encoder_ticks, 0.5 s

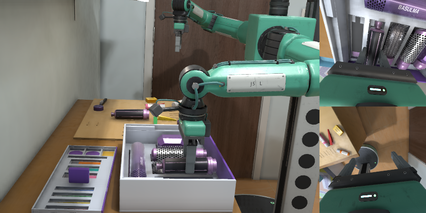R joints 97 57 -77 123 -76 104 -113, 458 -252 242, 0 0 -100, 0 -100 0, 110. L joints 96 105 -101 100 87 -85 7, 351 694 69, 0 1 -100, 20 -98 -1, 37. Torso joints 563. Base. Camera 338 1508 448, 11 -95 -28, -99 -12 5
3157,2700,1173,3444,1181,3229,767,110,3142,3248,899,3191,3037,1077,2123,37,563,0,0,2048

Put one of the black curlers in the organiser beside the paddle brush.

3157,2700,1173,3444,1181,3229,768,110,3135,3258,882,3200,3028,1127,2130,29,563,0,0,2048
